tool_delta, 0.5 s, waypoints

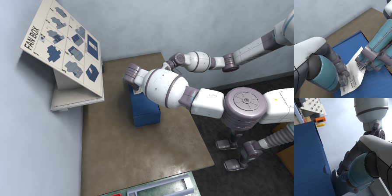R -8 698 650, -84 49 -25, -11 -59 -80, 0, tips 19 56 151, 31 63 152, 6 64 152. L -84 706 635, 0 100 3, 26 2 -96, 0, tips 21 -49 152, 31 -64 155, 6 -63 154. Base. Camera 846, -2 79 61, 100 3 0

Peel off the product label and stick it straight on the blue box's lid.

R500500500t520529485i498480490m501492496 L500500511t501497500i500501500m500500500 B500500500
